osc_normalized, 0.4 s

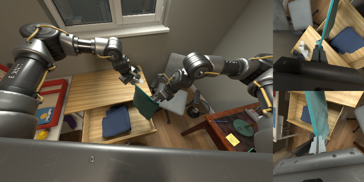R 410 -100 511, 0 39 -92, 74 -62 -26, 4. L 547 52 509, 20 -25 -95, -69 66 -31, 3. Base. Head 3 54. Camera 123 4 1003, 58 3 -81, 5 -100 0

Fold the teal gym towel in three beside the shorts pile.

[-0.075, 0.025, -0.050, 0.027, 0.117, -0.309, 0.89, 0.076, -0.164, -0.048, -0.023, -0.122, -0.320, 0.99, 0.000, 0.000, 0.000, 0.000, 0.000]
